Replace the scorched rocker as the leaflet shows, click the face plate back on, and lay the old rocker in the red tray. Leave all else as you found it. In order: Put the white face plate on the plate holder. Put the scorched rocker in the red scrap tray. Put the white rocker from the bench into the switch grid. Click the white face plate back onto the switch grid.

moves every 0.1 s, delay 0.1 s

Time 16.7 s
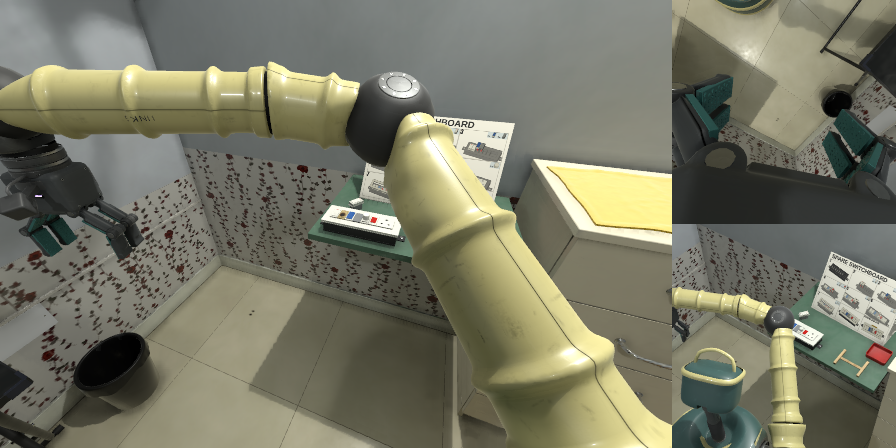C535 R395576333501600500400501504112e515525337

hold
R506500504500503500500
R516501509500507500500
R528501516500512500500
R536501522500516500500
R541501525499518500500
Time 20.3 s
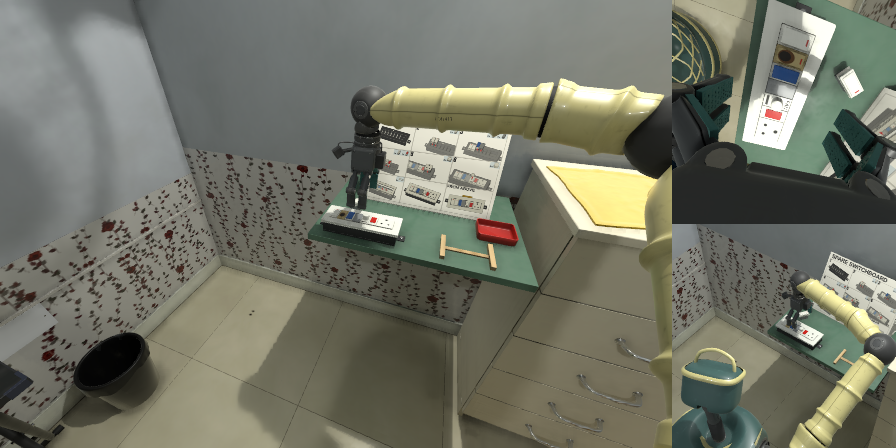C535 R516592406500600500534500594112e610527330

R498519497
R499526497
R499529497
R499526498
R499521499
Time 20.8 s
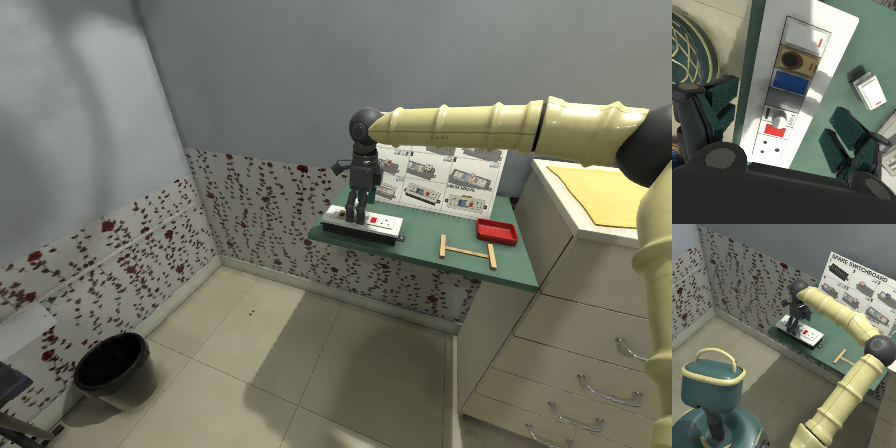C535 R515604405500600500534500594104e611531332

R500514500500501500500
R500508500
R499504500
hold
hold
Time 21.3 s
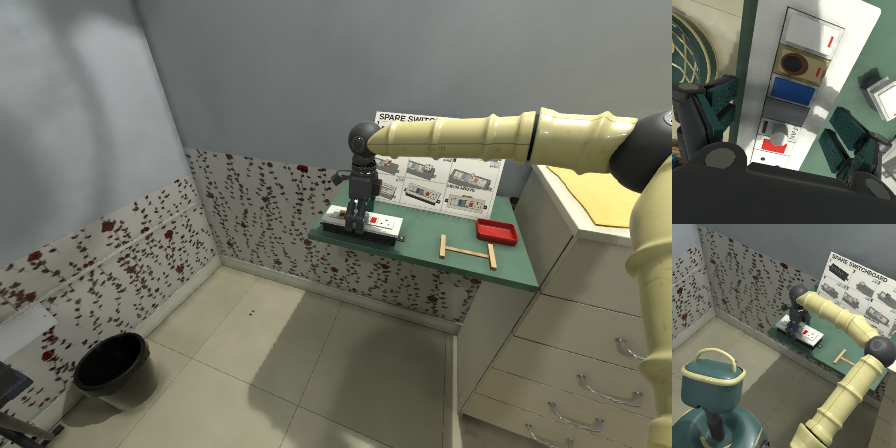C535 R515610405500600500535500594104e611533333

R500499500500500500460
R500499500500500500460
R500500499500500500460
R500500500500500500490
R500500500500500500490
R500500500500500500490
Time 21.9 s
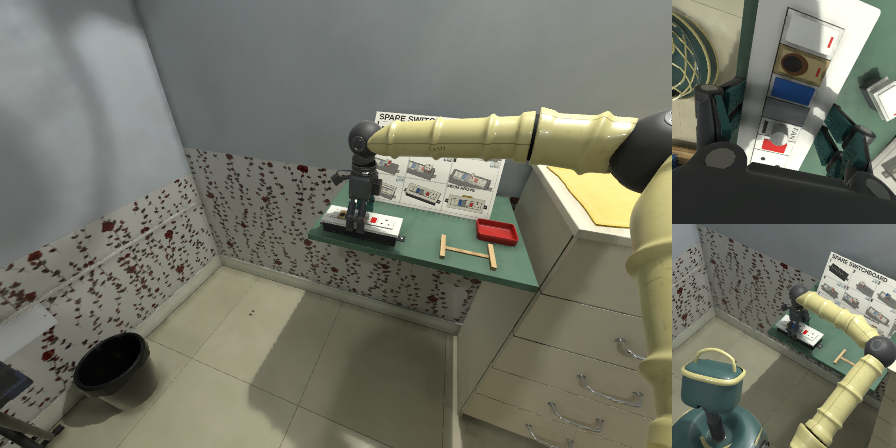C535 R515610405500600500535500594087e611533333

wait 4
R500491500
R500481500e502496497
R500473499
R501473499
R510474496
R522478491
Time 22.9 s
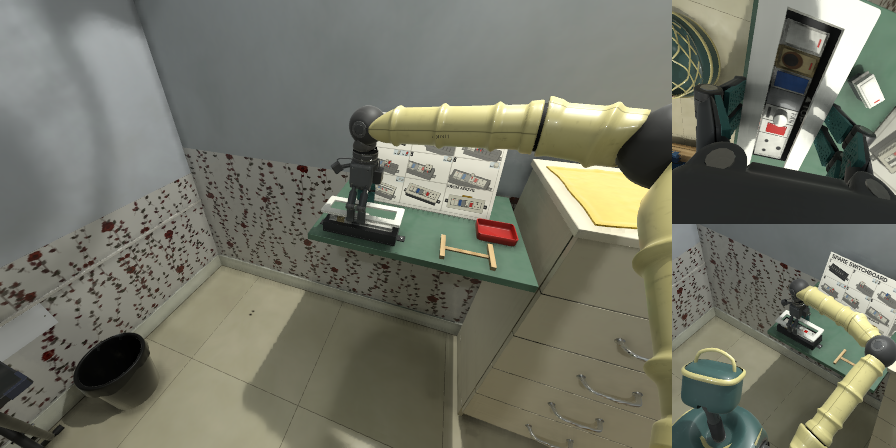C535 R516600405500600500535500594088e611530331

R536486486
R545494483
R550499481500499500500
R551500481
R551500481
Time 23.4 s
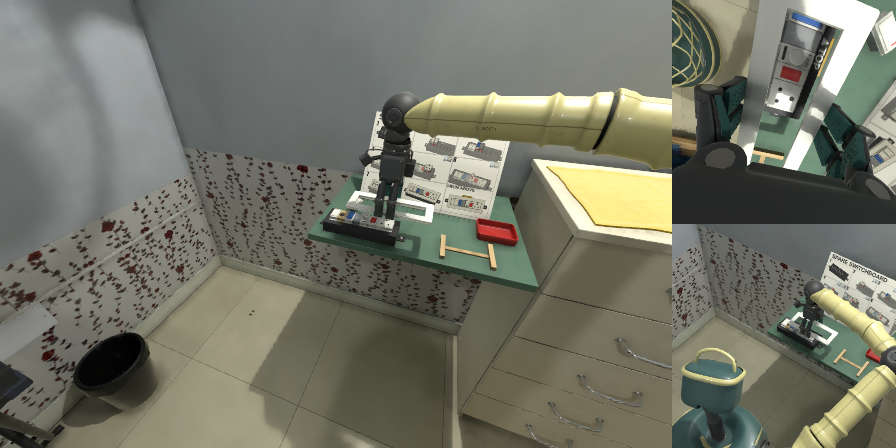C535 R536594397500600501534499594087e628529319

R550500481
R551500481
R551500481e535515467
R550500481
R547502482
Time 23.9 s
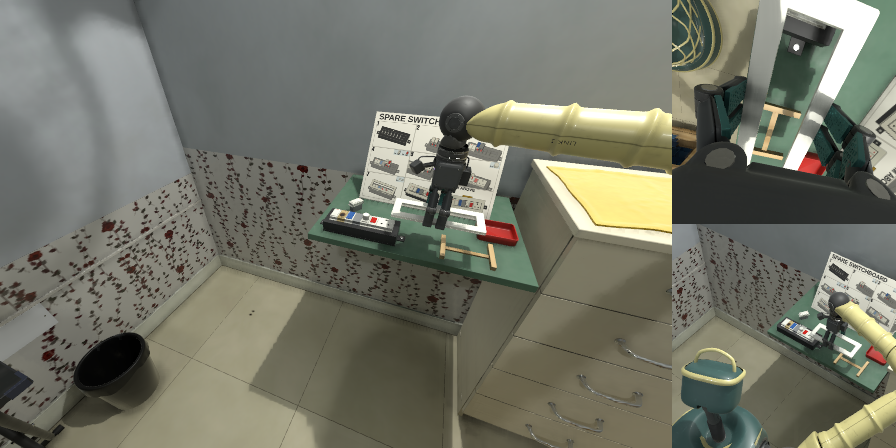C535 R564594387500600501534499594087e650535301

R538511486
R527523490
R515529495
R506528498
R501520499
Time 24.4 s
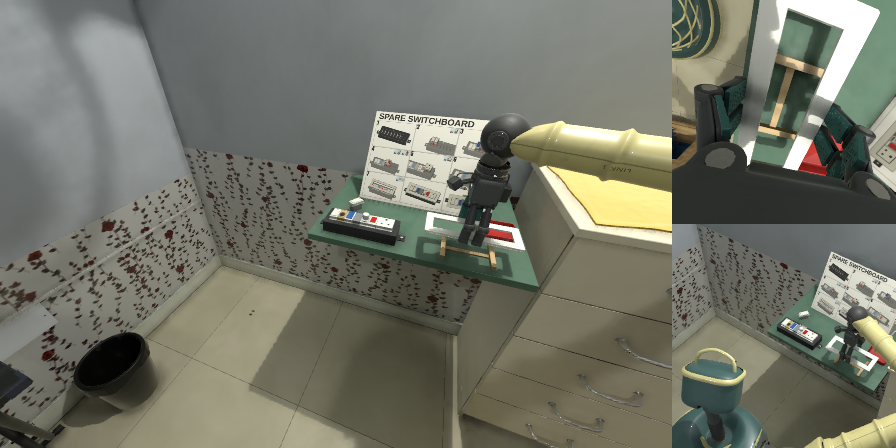C535 R582602380500600500534500594087e661542288

R499511500
R499505500
hold
hold
hold
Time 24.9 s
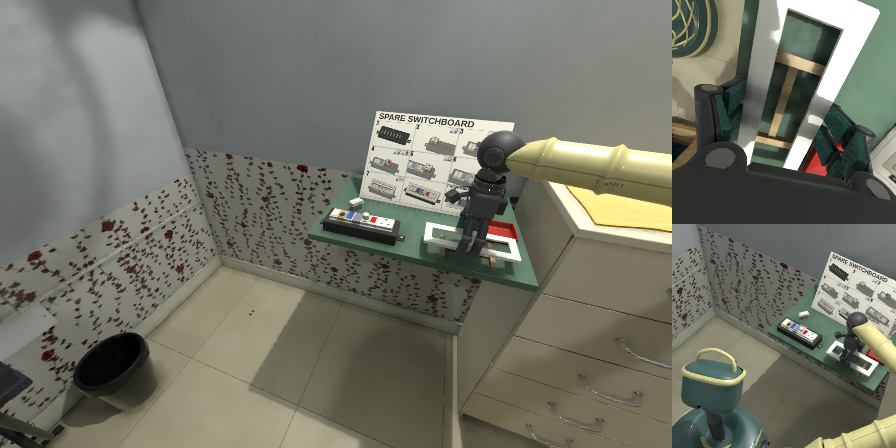C535 R583608380500600500534500594087e662545289

hold
hold
R499499500
hold
R499499500
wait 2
R499508499
R499515499
R499515499
R500510499500500500515
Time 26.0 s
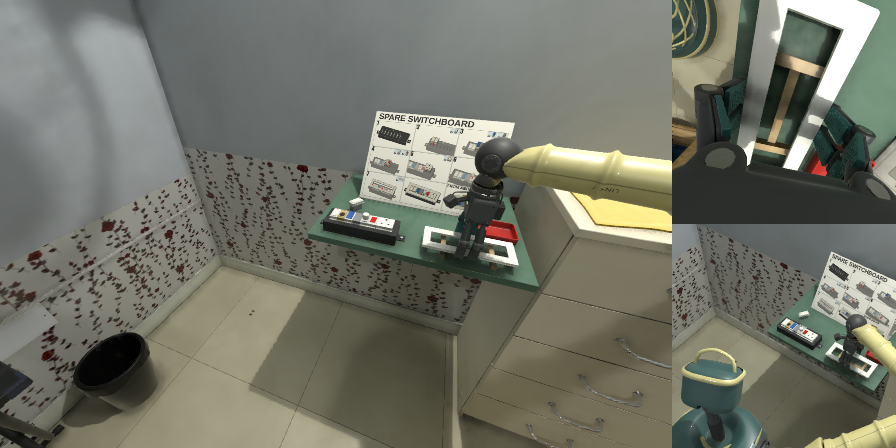C535 R582613380500600500534500594087e662545289

R500505499
hold
hold
R499500500
hold
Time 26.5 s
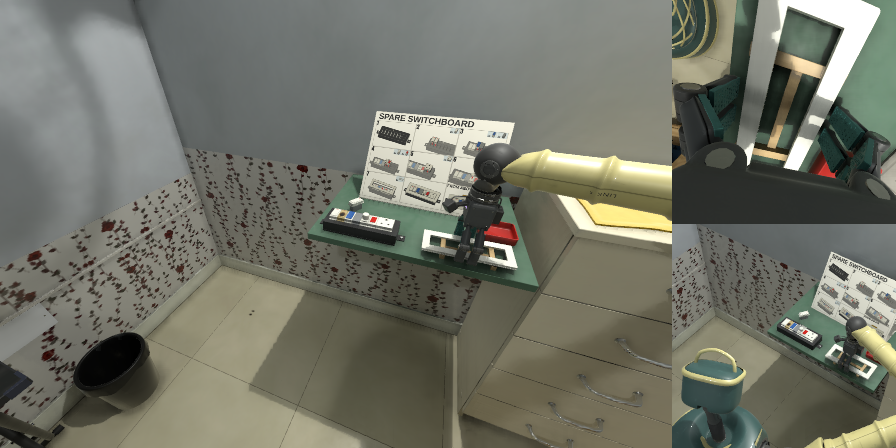C535 R583615380500600500534500594102e662546289

hold
hold
R500488500
R499475500e500495498
R497463500
R492460502499500499460
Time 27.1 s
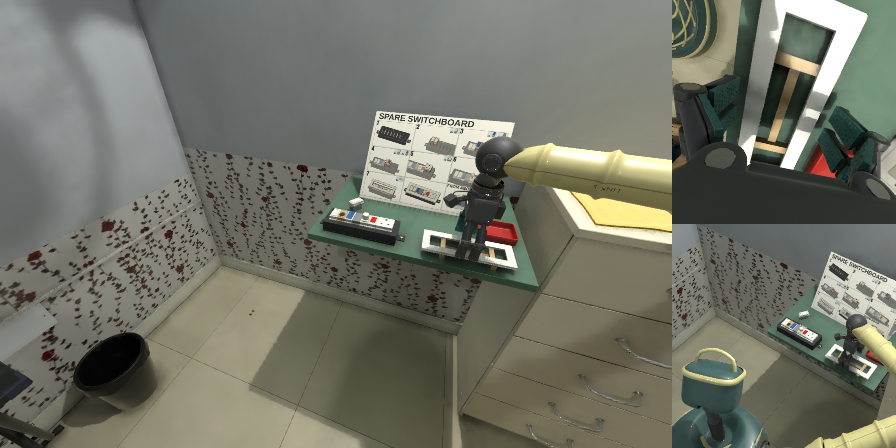C535 R582610380500600500534500594102e662545289

R479466507498500496500
R465476513497500493500
R456486517497500491500
R453494517497500491500
R452497517497501491500e453482542
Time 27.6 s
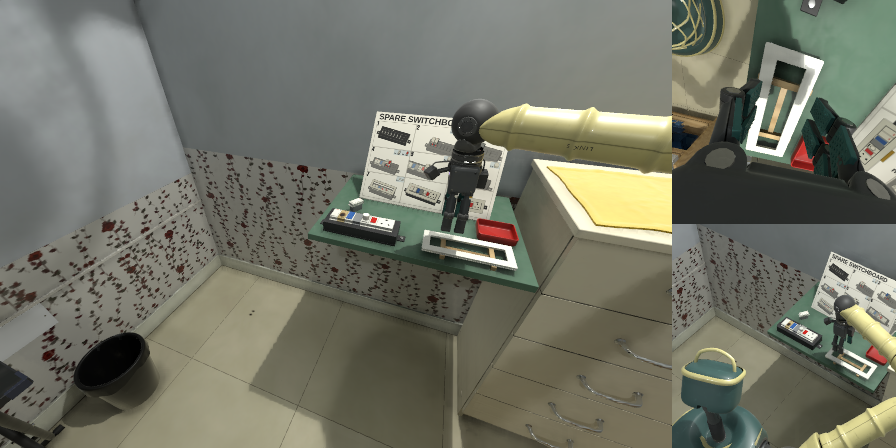C535 R569594385509600497534500594062e649533301

R452498517497501491500
R451498518497500492500
R452497517497499492500
R452497517497500491500
R452498518498500491500
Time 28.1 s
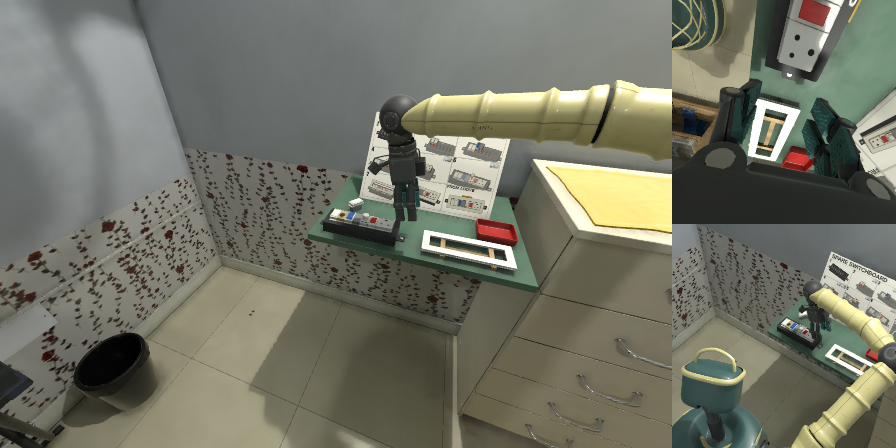C535 R545593394523597491535501594062e620524322

R452498518498500491500
R453497517497500491500
R454497517497500492500e431489517
R457499516498500492500e433489512
R465502512499499494500e445493508
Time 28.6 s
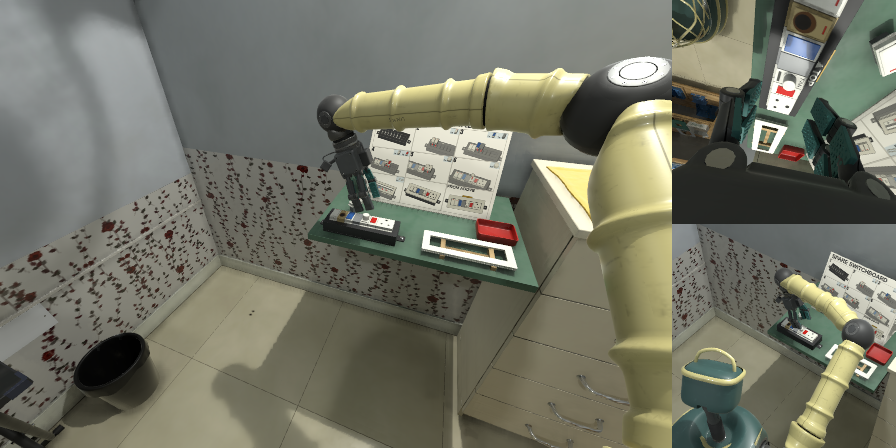C535 R516592404540590484535501594062e585519336

R476508509499499496500e459495504
R490509505500500498500e478497501
R497507501
hold
R501501500
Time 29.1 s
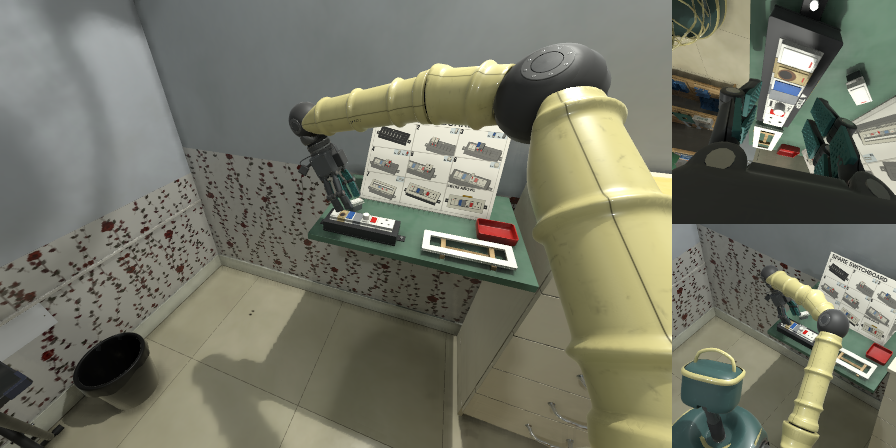C535 R505595408547586482535500594062e566517339

hold
hold
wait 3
R501500499
hold
R500500500
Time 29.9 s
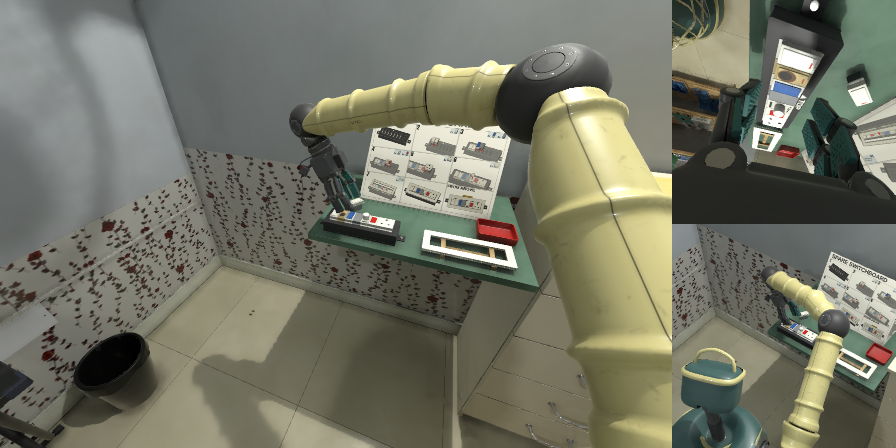C535 R506596408547587483535500594062e566517339

hold
hold
R500510500
R499520500
R499520500
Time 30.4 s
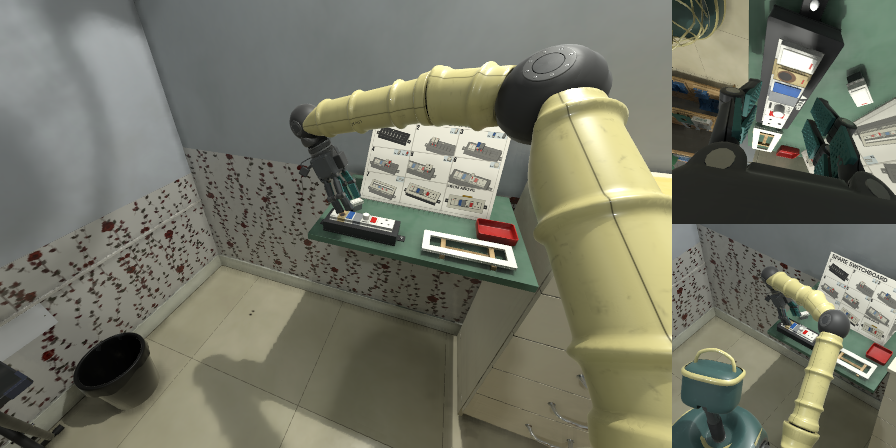C535 R506597408547587483535500594062e566518340

R499514500
R500506499
R500502500
hold
R500499500500500500460
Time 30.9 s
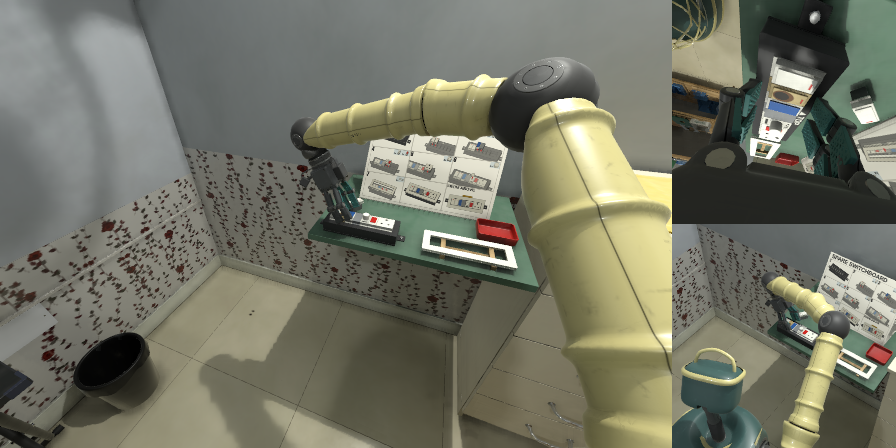C535 R505604408547587483535500594062e566521341

R500499500500500500460
R500500500500500500460
R500500500500500500460
R500500500500500500490
R500500500500500500490
R500500500500500500490
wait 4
R500490499
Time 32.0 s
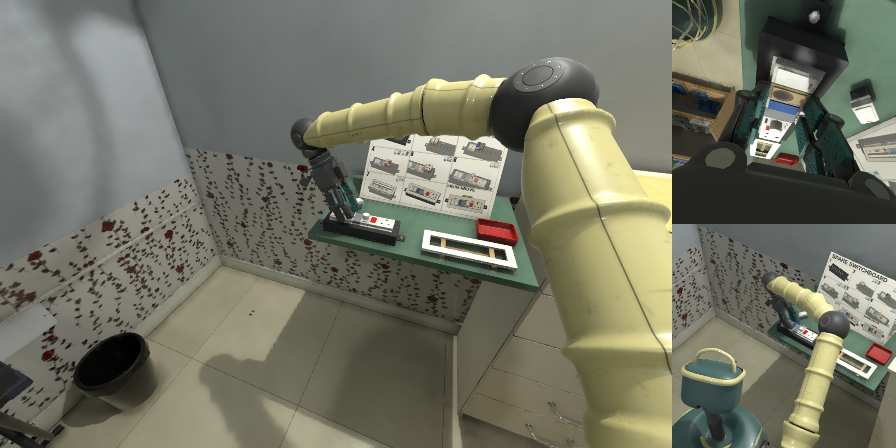C535 R505604408547587482535500594043e566521341

R500480499
R500470499
R502468499e495479489
R512473499e498474484
R525478497e512479485
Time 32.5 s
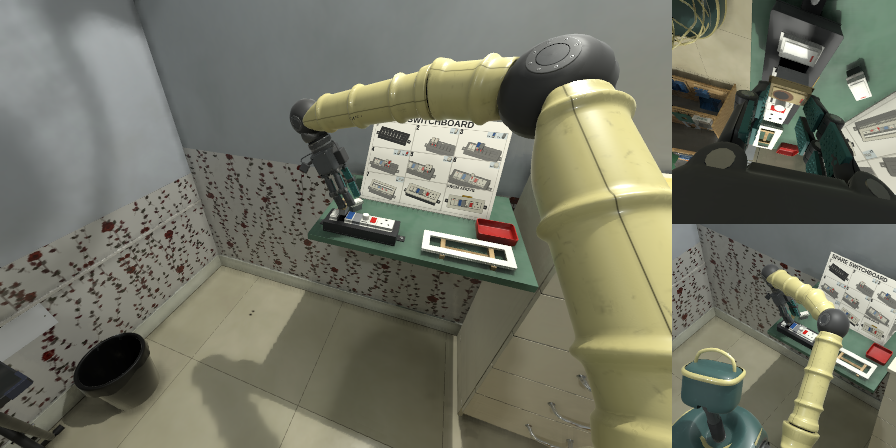C535 R506592408547587482535500594043e566515338

R539487496
R549496496500500500500
R552500495
R551499495
R552499495
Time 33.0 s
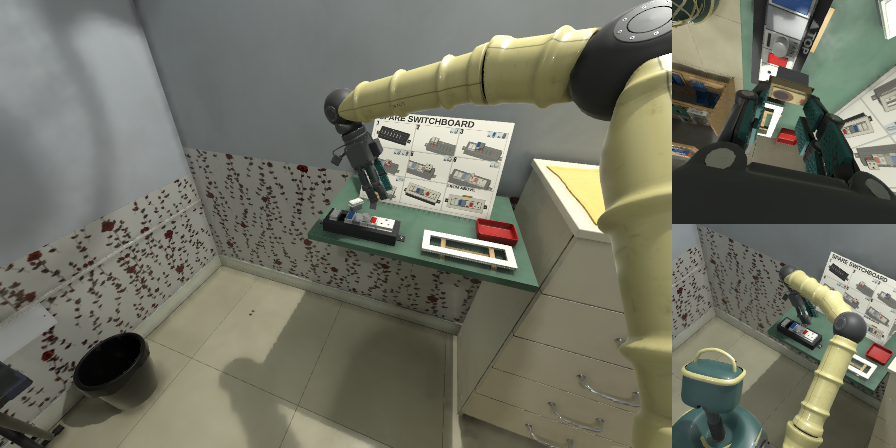C535 R530587406547587483535500594043e581508330

R553500495
R553500495
R552499494
R551499495
R551500495
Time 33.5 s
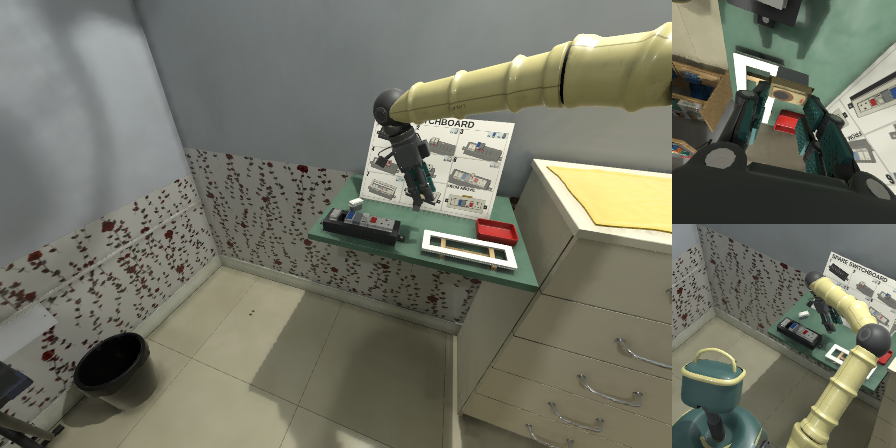C535 R559587403547587483535500594043e603507321

R552500495
R553500495
R552499495
R551499495
R551500494
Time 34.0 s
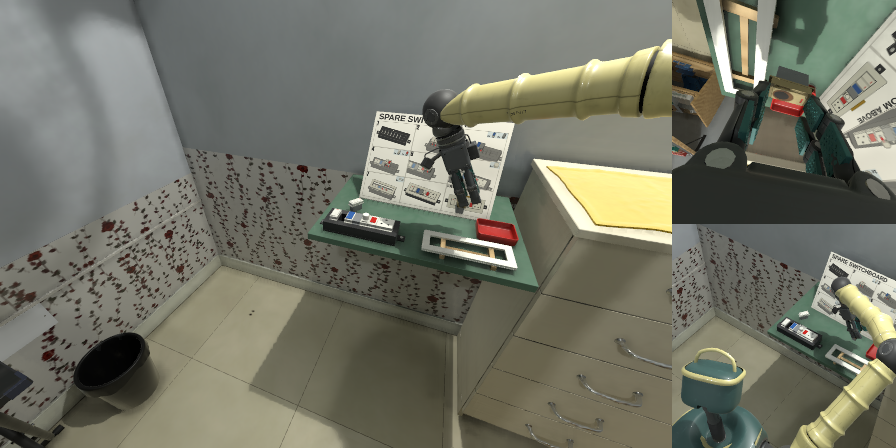C535 R588587401546587482535500594043e621509311

R551500495
R547504495
R539509496
R525517498
R511521499
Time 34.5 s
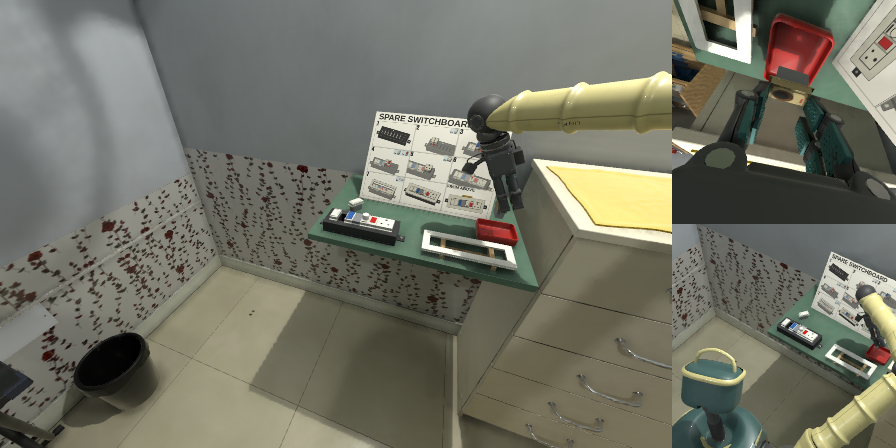C535 R613590398546587482535500594043e635513301

R503518500
R500510500
R499504499
hold
R499499500
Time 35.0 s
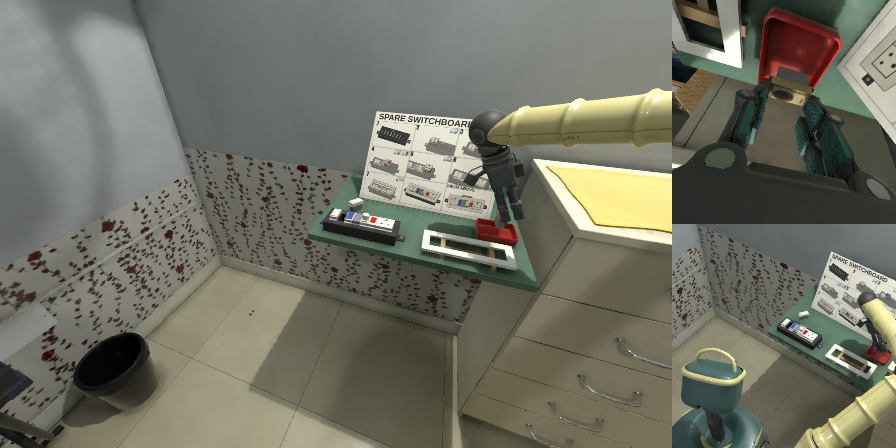C535 R615597398547587482535500594043e637516302

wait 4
R499499500
hold
hold
hold
R500507498
R501514497
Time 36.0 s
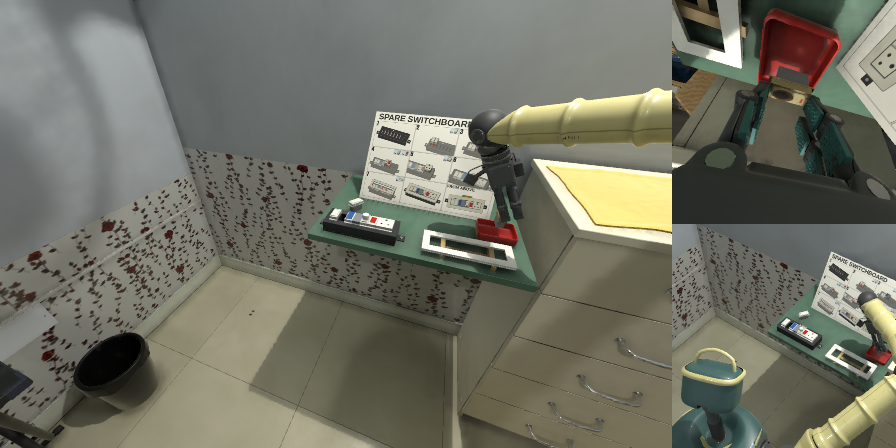C535 R615597398547587482535500594043e637516302

R501517498
R500516499
R500512499
R500507499500500500519
hold
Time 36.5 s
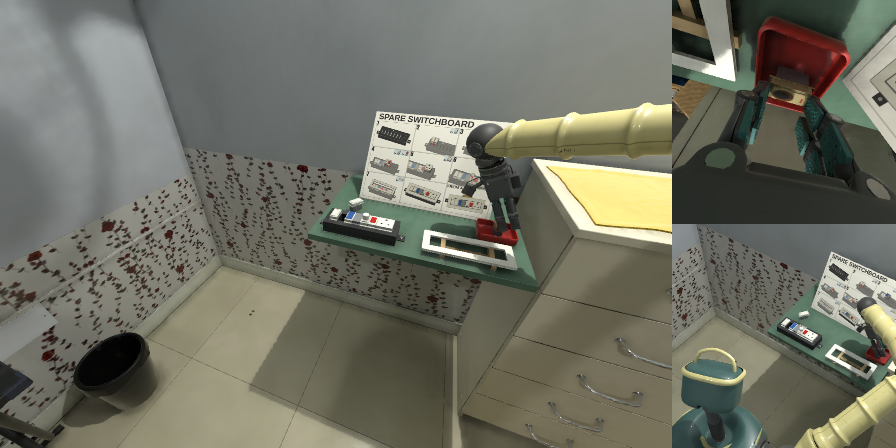C535 R616605397547586482535500594043e638519303

R499500500
hold
hold
hold
R498488500
R495476501501500501504
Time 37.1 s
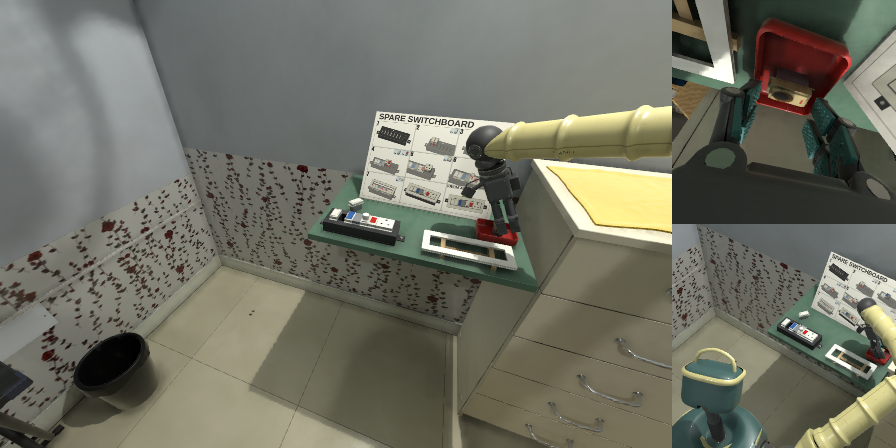C535 R616606397547587482535500594062e638519303

R483472505503502504500
R469475511504505508500
R458485516504507511500
R452494518505508513500
R449499519507509514500
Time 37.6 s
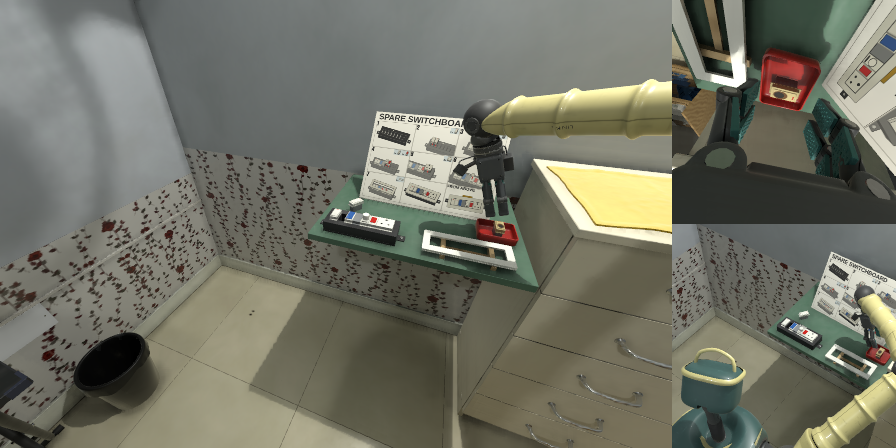C535 R604594402536592484541500591066e635516304

R449500519507509514500
R448500519508509514500
R448500519509508513500
R449500519509508513500
R448500519509509513500
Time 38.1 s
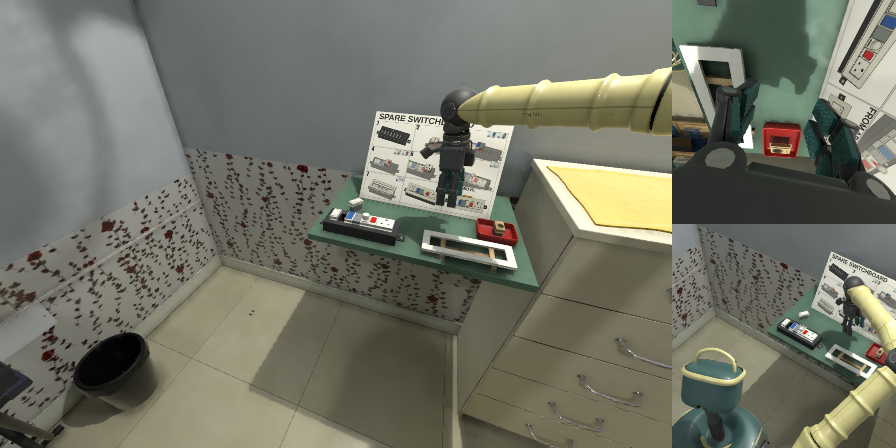C535 R576594412511599493555500583066e629518311

R449500520510509513500
R449499520510508513500
R449499519510508512500
R449500519511509511500
R448500519512509512500
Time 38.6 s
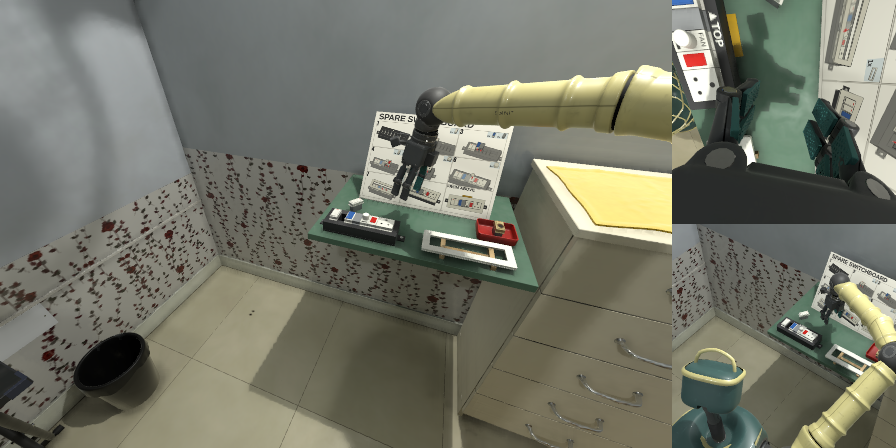C535 R548594423489599511568500573066e623520318

R450499519512508511500
R452500519512508510500
R453500518512508510500
R462504514510506508500
R474509510507504506500
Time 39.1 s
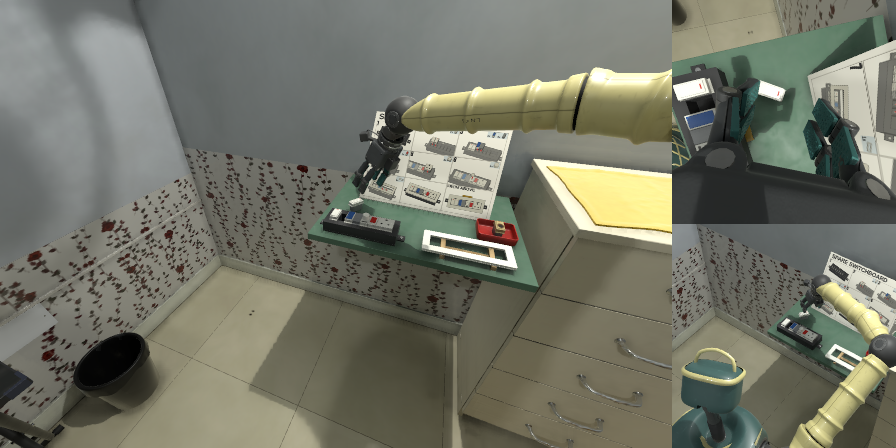C535 R520594433474591534579500561066e614519323

R487511505504503503500
R496509502
R500504500
hold
R500501500
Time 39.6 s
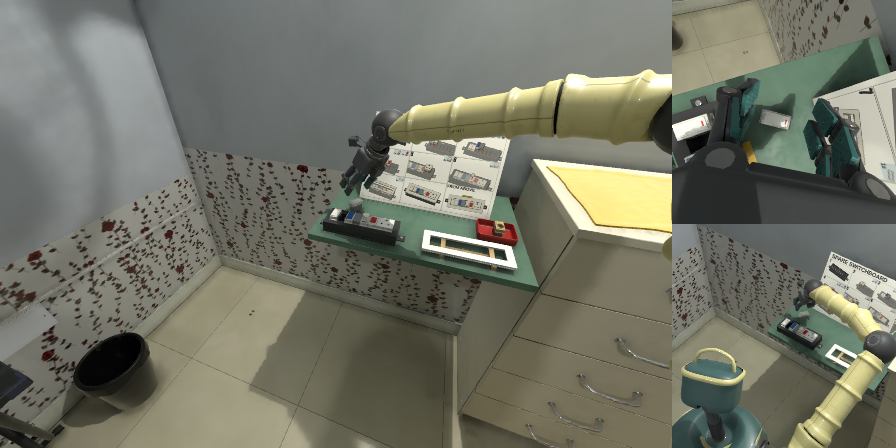C535 R513598436472587541582500558066e610519326

hold
hold
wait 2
R500500499
hold
R500500500
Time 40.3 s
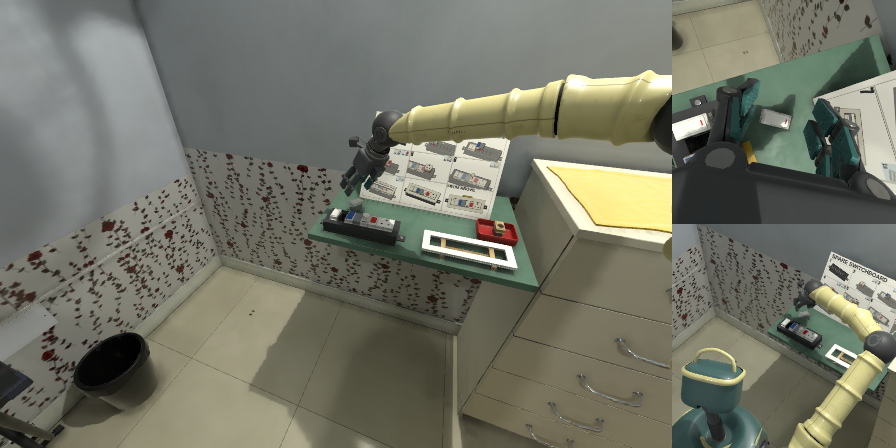C535 R513598436471587541582500558066e610519326

hold
R500500500
R499503500
R498510500
R498516500500499500500
R499517500
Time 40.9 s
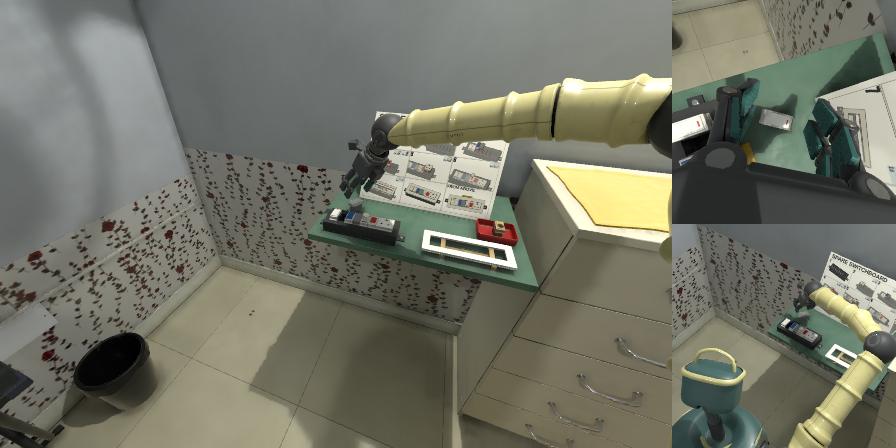C535 R513601436471587541582500558066e610520326

R500514500
R499510500
R499506499
hold
hold
